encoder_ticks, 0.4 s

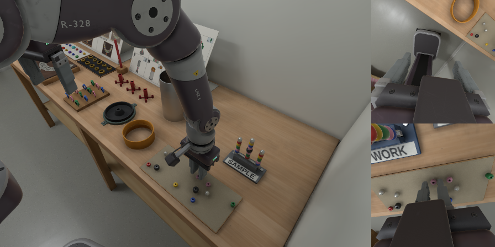R joints 34 54 33 76 0 18 -14, 399 -414 39, 0 0 -100, -34 -94 0, 21. L joints -40 24 7 110 0 39 40, 346 -54 293, 0 0 -100, 0 -100 0, 94. Torso joints 870. Base. Camera 50 -518 592, 66 27 -70, 37 -93 -1
2429,2662,2420,2908,2048,2248,1890,21,1590,2319,2132,3297,2048,2492,2506,94,870,0,0,2048

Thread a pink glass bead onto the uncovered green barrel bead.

2431,2700,2419,2881,2048,2237,1889,21,1591,2319,2133,3298,2048,2491,2506,94,870,0,0,2048
